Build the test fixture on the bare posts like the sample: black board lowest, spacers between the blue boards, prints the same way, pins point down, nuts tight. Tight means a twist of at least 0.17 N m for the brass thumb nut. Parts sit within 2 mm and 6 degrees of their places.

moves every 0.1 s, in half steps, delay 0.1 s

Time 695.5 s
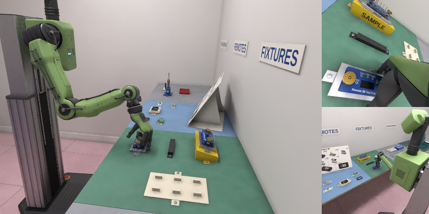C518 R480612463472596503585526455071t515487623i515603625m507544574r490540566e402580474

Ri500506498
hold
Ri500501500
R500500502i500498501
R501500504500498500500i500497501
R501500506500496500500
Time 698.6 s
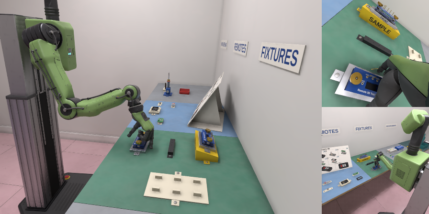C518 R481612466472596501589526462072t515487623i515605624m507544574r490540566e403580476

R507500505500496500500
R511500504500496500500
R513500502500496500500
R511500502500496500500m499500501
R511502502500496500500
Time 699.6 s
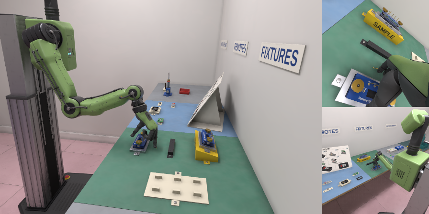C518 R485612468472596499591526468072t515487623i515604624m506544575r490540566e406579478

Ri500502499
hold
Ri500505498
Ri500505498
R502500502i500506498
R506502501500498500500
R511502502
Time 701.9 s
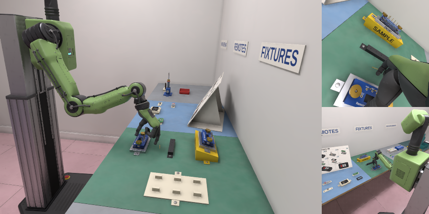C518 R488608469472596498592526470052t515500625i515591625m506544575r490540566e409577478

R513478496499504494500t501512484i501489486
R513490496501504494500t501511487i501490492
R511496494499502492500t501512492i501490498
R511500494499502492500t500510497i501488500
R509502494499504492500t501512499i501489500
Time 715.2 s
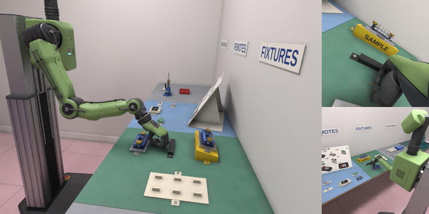C518 R503620465504600498594495467000t517539606i519553608m507544574r490540566e404580477

Rt500504500i500498500
Rt500500499
Rt501502498i501497498m500500498r500501498
Rm500500497r500500497
Ri501496499m500500497
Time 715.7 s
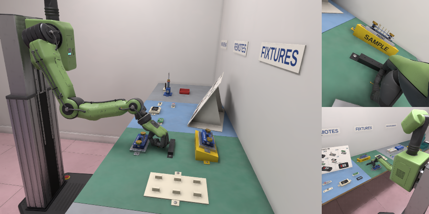C518 R503620465504600498594495467000t518540605i519552607m507544572r490541564e404580477

Ri500497499m500500497r500500497
Rm500500497r500500497
Rm500500497
Rm500500497r500501498
R500500500
R500496500
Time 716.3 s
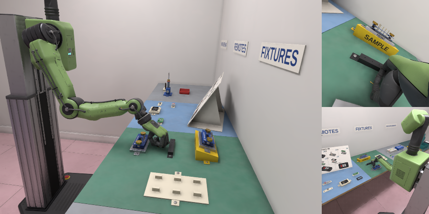C518 R503620465504600498594495467000t518540606i519552607m507544567r490541560e404580477

R500490498
R500482498
R500474500
R500468500500502500500
R500464500
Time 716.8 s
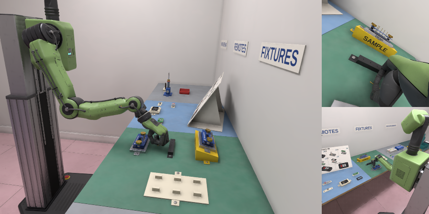C518 R502616465504600498594495467000t518540606i519552607m507544567r490541560e404580477

R500466500500502500500
R502474500
hold
hold
hold
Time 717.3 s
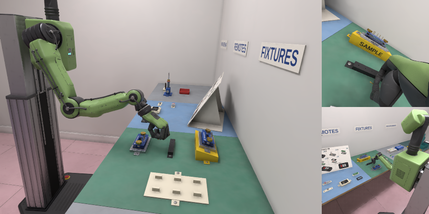C518 R503610465504600498594495465000t518540606i519552607m507544567r490541560e405579476

hold
R506498499505506495500
R512498498510514490500
R517496495514518489500
R519496493514520489500
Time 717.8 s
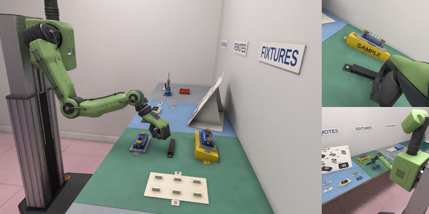C518 R505610464509600503590493458000t518540606i519552607m507544567r490541560e406579476

R519496493514520487500
R517496495516520487500
R517496495516520487500
R519496493516518487500
R519496493516518487500
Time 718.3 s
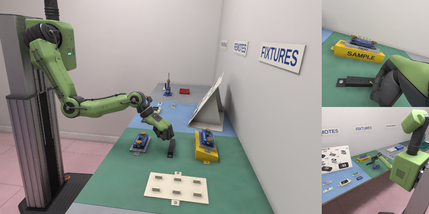C518 R510609463521597514581491442000t518540606i519552607m507544567r490541560e407578475

R519496495516518487500
R517496495516518487500
R517498493516518487500
R517496493516518487500
R517496493518518487500
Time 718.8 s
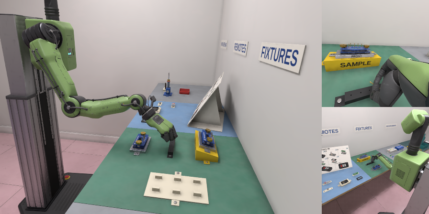C518 R515608462535591524569492428000t518540606i519552607m507544567r490541560e408577474

R517498495518518487500
R517498495518518487500
R517498495518516487500
R515500493516516487500
R509502494514512489500
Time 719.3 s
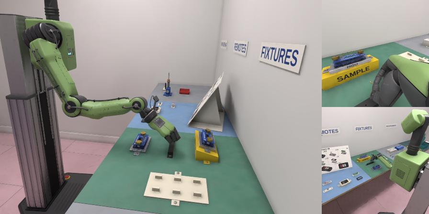C518 R520607461549581531557498418000t518540606i519552607m507544567r490541560e409577474

R506504497510510490500
R504506497508506490500
R502508498506504491500
R498508498505504491500
R498510498506504491500
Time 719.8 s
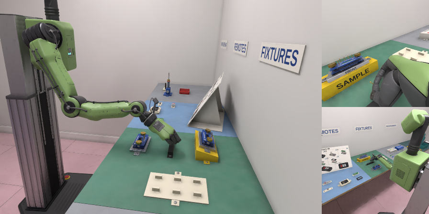C518 R522608461557575534552499415000t518540606i519552607m507544567r490541560e408577474

R498510498506504491500
R498510498506504491500
R496510499505502491500
R496512499505502491500
R498510498506502491500
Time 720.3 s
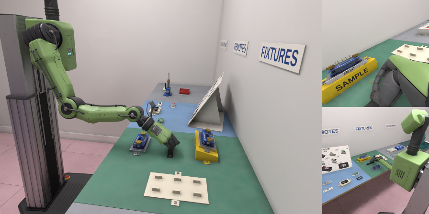C518 R521610460563569536550500413000t518540606i519552607m507544567r490541560e405579474

R498508498506502491500
R498506498
hold
R500500500500500500500
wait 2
R498502500
R496506499
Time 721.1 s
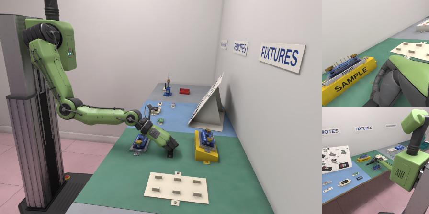C518 R521612460567564537548500413000t518540606i519552607m507544567r490541560e403580474

hold
hold
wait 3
R498500500t499502499
R498502498500500502500m500500501
hold
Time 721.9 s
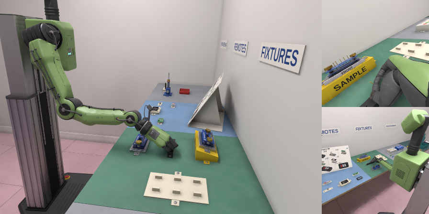C518 R520612460567564537548500413000t518540606i519552607m507544567r490541560e402580473

hold
hold
hold
hold
R500500502502500498500
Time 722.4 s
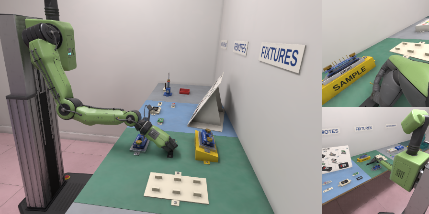C518 R520613460567565537548500412000t517540606i519552608m507544567r490541560e402580473

Rt501503499
Rt500502499m500500499
Rm499500500
hold
R500502502m500500501
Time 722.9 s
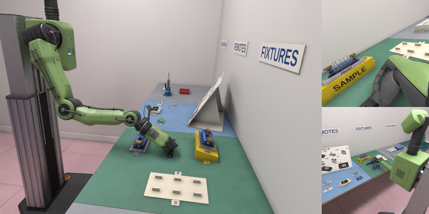C518 R520612460567564537548500412000t517540606i519552608m506544567r490541560e402580473

Rt501502499r500500501
hold
hold
R502498500
R501492496502502500500m500500499r500500499
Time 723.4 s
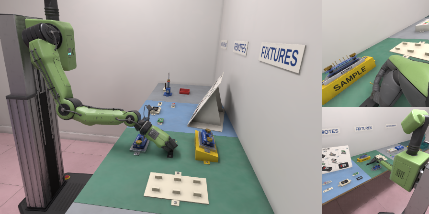C518 R520612460567564537548500412000t517540606i519552608m507544568r490541560e402580473

R502492487
R500494480502504498500i500498499
R500498476502504498500m500500501
R498500476502504498500r500500501
R499502484502502498500
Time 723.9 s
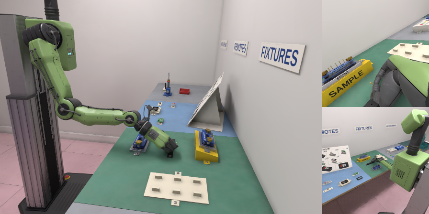C518 R520611455569563536545501411000t517540606i519552608m507544568r490541560e402579471

R499504492502502498500
R500504498502500498500
hold
hold
hold
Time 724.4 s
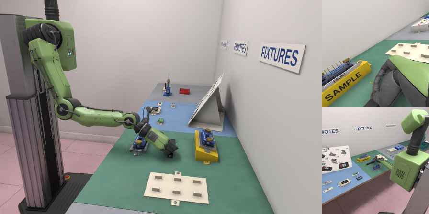C518 R520612454570561536544501410000t517540606i519552608m507544568r490541560e402579471

Rr500500499
Rm500500499
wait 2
R498502500t501503499
R494502501498498500500
hold
R498500500
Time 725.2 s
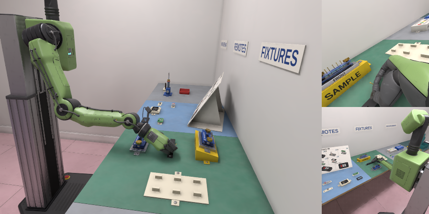C518 R519612454570562535545500411000t517540606i519552608m507544567r490541559e401580471

hold
hold
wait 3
R498502498
R498504498
R495506497
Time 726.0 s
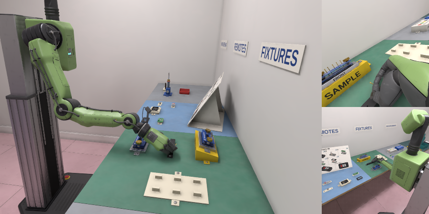C518 R519613454570562535545500411000t518540606i519552608m507544567r490541559e401580470

R496504499502500500500
hold
hold
R500500500500500500500
hold
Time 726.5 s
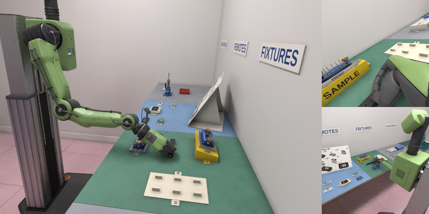C518 R519613454570562535545500411000t518540606i519552608m507544567r490541559e400580470

hold
R498498498
R495498497
R493498497
R491498497
R493498497
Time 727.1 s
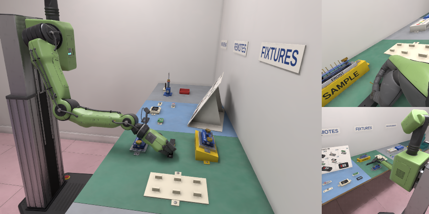C518 R518613453571561535545500410000t518540606i519552608m507544567r490541559e400580470

hold
R500500498500500500500
hold
hold
hold
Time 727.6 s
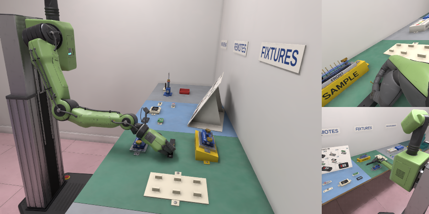C518 R517613453571561535544500410000t518540606i519552608m507544567r490541559e399580470

R496500499
R493498497i501497498m500500499r500501499
R491498497
R491500497500500502500
R493500497
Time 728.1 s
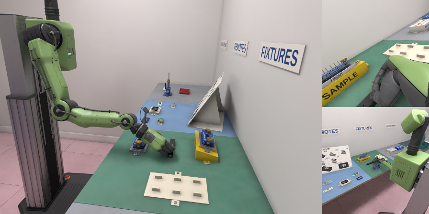C518 R517613453571561535544500410000t518540606i519552608m507544566r490542559e398580469

R493498497500500500500
hold
hold
hold
Ri500497498
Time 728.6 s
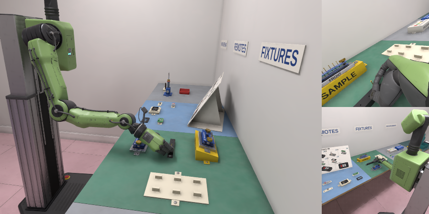C518 R515612452571562535544500410000t518540606i520552608m507544566r490542559e397581469

hold
R500500500
hold
hold
R495494497498500502500t500502499i500498499m500500501r500499501
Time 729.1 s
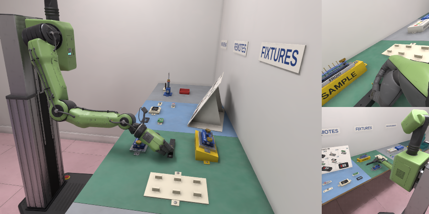C518 R515613452571562535544500410000t518540606i519552608m507544566r490542559e397581469

R491486495497500505500t500498500i500503500m500500502r500499503
R491482495494500509500t500494500i499508500m500498504r500499505
R496480499493498516500t500493501i499509500m499500507r500499506
R500478500491498518500r500499505
R500478502491498518500t500497500
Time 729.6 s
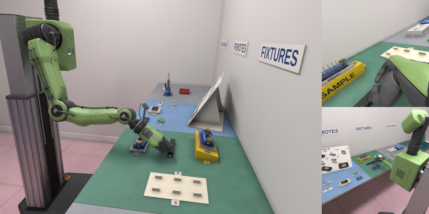C518 R514609451564570531544499410002t518534607i518561608m506543573r490540565e398580468

R500480500491496518500
R502482500489494518500m500500501
R502488502487490517500
R504494501482486515500
R504498501480482512500
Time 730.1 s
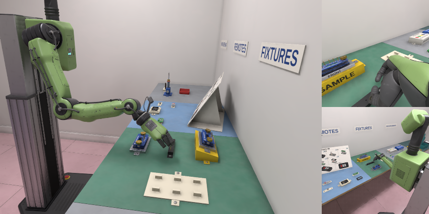C518 R514605451551582526551496414004t518533606i518562608m506543574r490540566e403578468

R504500501477480510500
R504500501477480510500
R504500501477480510500
R504500501478480512500
R504502501478480512500
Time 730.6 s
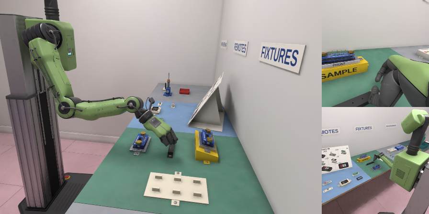C518 R514606451540590518565486425004t518533606i518562608m506543574r490540566e405577468

R506500501477480510500
R504500501477478510500
R504500501477478510500
R504502501480480512500
R504500501480480512500
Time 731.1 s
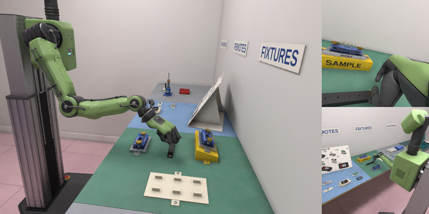C518 R515606451529595506579480442004t518533606i518562608m506543574r490540566e408575469

R505500503479478510500
R505502503479478510500
R504502501479478510500
R504500501480478512500
R505502503480478512500
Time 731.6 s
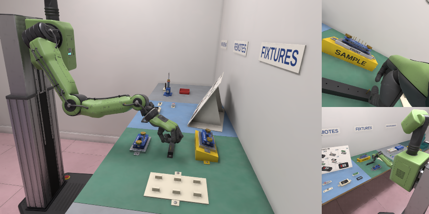C518 R516607450519598491591479464004t518533606i518562608m506543574r490540566e411574471

R505502503479478510500
R502502502479478510500
R502500502479478510500
R504502501481480509500
R504502501485484509500
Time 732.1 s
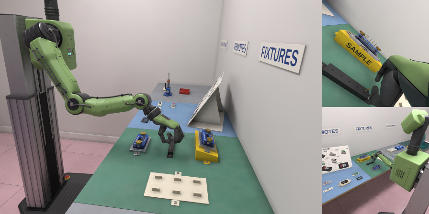C518 R517607450514596477597483486004t518533606i518562608m506543574r490540566e414573472

R502502502491488506500
R500500502494494503500
hold
hold
hold
R496514503
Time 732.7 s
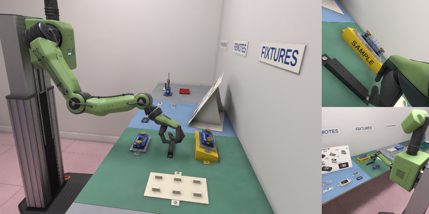C518 R517607450512595473599485492004t518533606i518562608m506543574r490540566e414572472

R492528503500498500500
R492534503
R496526503
R500516502
hold
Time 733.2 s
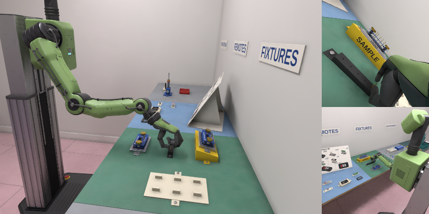C518 R516614451513595473599485493004t518533606i518562608m506543574r490540566e413574473

R500500500
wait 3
Rt500505500i501495500
hold
Ri500495500
Ri500495500
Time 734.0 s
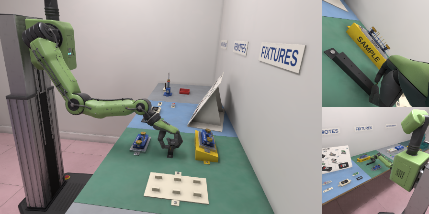C518 R516614451513595473599485493000t518537606i519558608m506543574r490540566e413574473

Ri500495500
Rt500501500i501495499
Rt500502500
Rt500499500i500499499
Rt500500499m500500499r500500499
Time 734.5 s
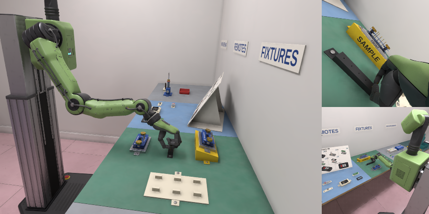C518 R516614451513595473599485493000t518538606i519553608m506543574r490540566e413574473

Rm500500498r500500498
Ri500499500
Rt500501500m500500498r500500498
hold
hold
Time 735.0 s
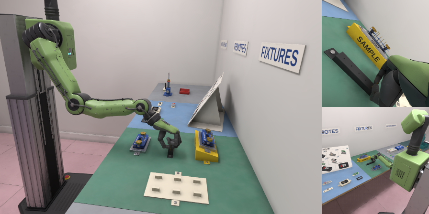C518 R516614451513595473599485493000t518538606i519553608m506543572r490540564e413574473

hold
Rt500500499m500500501r500500501
Rt500498500i500502500
Rt500497500i500503500
Rt500495502i499505500
Rt500496501i499507500
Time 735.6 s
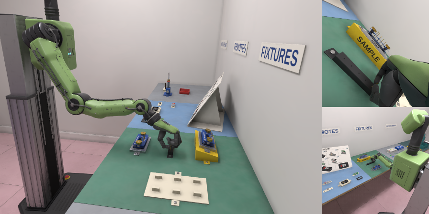C518 R516614451513595473599485493000t517536606i519555608m506543572r490540564e413574473

Rt500498500m500500501r500500501
hold
Rm500500502r500500501
Rm500500501r500500501
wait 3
R500500502500500498500
hold
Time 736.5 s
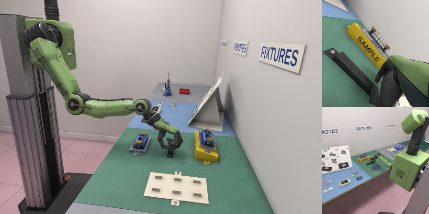C518 R516614451513595473599485493004t517533606i518561608m506543574r490540566e413574473

R500500502
hold
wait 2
Rt500505500i500495500
hold
Ri501495500
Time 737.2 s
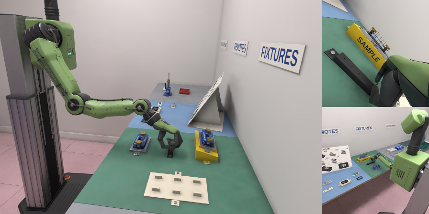C518 R516614451513595473598484493001t517535606i518559608m506543574r490540566e413574473

Ri501495499
Ri501495499
Rt500501500i500496500
Rt500498500i500499500
Rt500499499m500500499r500500499
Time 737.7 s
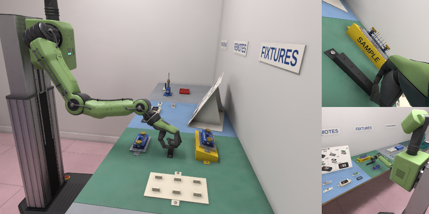C518 R516614451513595473598484493000t517538606i519553608m506543574r490540566e413574473

Rt500501499i500498499r500500498
Rm500500498
hold
hold
R495482505500502502500m500500499
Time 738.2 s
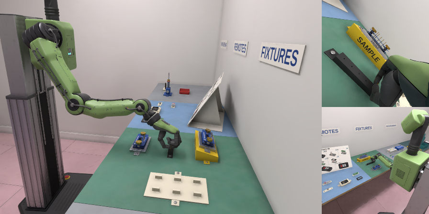C518 R516614451513595473598484493000t517538606i519552608m506543572r490540564e413574473

R484466511r500501499
R464462527500498502500
R440472541498496502500
R429476549500492500500
R425476550500492500500
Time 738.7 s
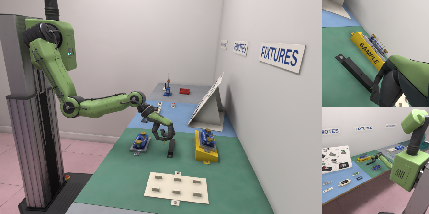C518 R505606458513595473599485495000t517538606i519552608m507543571r490541563e403580474

R433478546
R442482541502494502500
R457488532
R470492524
R484496513500498500500
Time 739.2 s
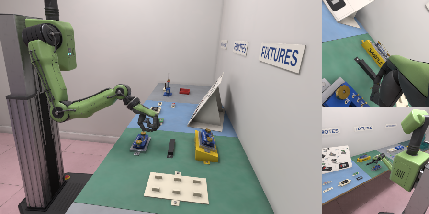C518 R492602467514596475599485499000t517538606i519552608m507543571r490541563e392585477

R495498505
R500500502500500500500
hold
R498500502
R482496513506504499500
R466498524514508500500
